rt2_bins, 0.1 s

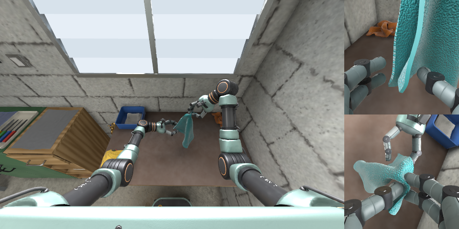R 564 -118 347, 11 52 -85, 79 47 39, 0, tips 0 -7 142, 12 10 145, -12 9 144. L 580 -28 173, 19 -92 -34, -98 -21 0, 40, tips 0 29 146, 12 -28 147, -12 -28 147. Base. Head 0 50. Camera 132 -1 858, 64 0 -77, 0 -100 0

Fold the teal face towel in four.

0 128 128 128 128 128 128 255 128 128 128 128 128 128 128 128 128 128 128 128 128 128 128 175 128 128 128 128 128 128 128 128 128 128 128 128 128 128
